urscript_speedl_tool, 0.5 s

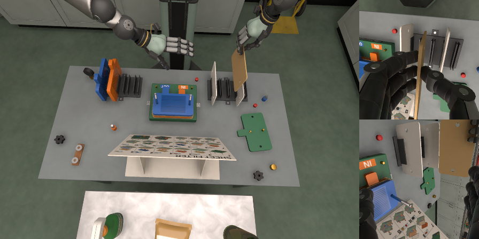R 9 646 520, 77 64 -1, 64 -77 -1, 126, tips 0 -76 145, 23 74 147, 0 74 147, -23 74 147. L 282 646 581, -25 97 1, 97 25 -3, 0, tips 0 8 144, 23 -7 146, 0 -7 147, -23 -6 147. Base. Camera 906, 2 93 37, 100 -3 0

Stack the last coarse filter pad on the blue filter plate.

speedl(in_tool([0.002, 0.004, 0.007, 0.00, 0.00, 0.00]), a=5) # right
rq_move(0) # right
set_thumb([0.000, 0.000, 0.000]) # right
set_index([0.000, 0.000, 0.000]) # right
set_middle([0.000, 0.000, 0.000]) # right
set_ring([0.000, 0.000, 0.000]) # right
speedl(in_tool([0.003, -0.198, 0.050, 0.68, 0.00, 0.00]), a=5) # left
rq_move(254) # left
set_thumb([0.000, 0.000, 0.000]) # left
set_index([0.000, 0.000, 0.000]) # left
set_middle([0.000, 0.000, 0.000]) # left
set_ring([0.000, 0.000, 0.000]) # left
set_base([0.000, 0.000, 0.000])
